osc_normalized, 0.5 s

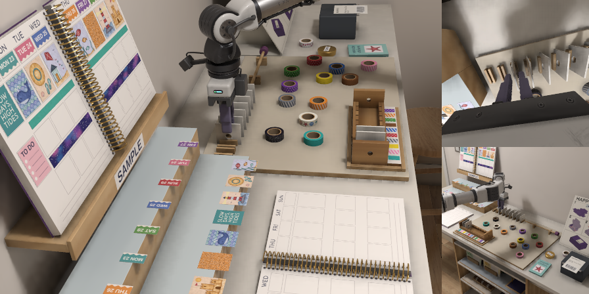R 848 177 62, 0 0 -100, 16 -99 0, 15. Camera 442 1105 647, 35 -77 -53, -93 -37 -8

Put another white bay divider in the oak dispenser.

[0.002, 0.002, -0.015, 0.000, 0.000, 0.000, 0.99]
